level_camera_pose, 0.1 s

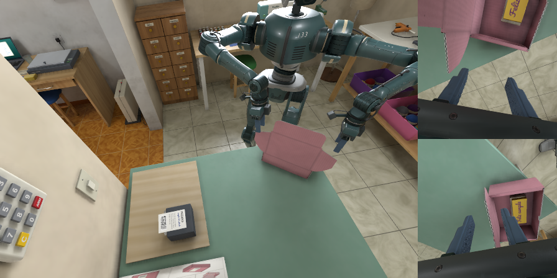R 181 693 618, 11 97 -22, 50 13 86, 44. L 493 715 510, -13 98 -16, 50 20 84, 61. Base. Camera 1727, -6 78 63, 100 8 0
R545673405511597478550513586044 L623679378487598484550520584061 B500500500

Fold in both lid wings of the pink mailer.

R545674405511597478550513586044 L618674368484598491550516585058
